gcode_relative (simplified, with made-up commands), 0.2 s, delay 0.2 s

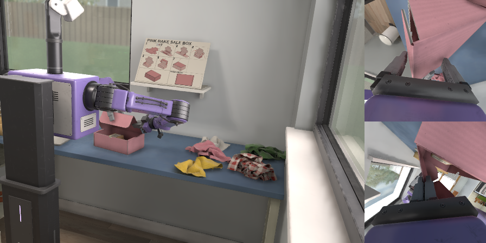R 507 -148 144, 24 94 -26, -80 4 -60, 7. L 490 -42 163, -26 -47 -84, 97 -12 -23, 88. Base. Camera -1034 -937 629, 92 31 -25, 33 -94 7

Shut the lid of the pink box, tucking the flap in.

T1 G91 G1 X-4.4 Y0.7 Z-3.4 A-0.4 B-4.1 C0.0 S6.0
T2 G91 G1 X-4.6 Y0.0 Z-7.2 A-0.9 B-5.0 C0.0 S87.5
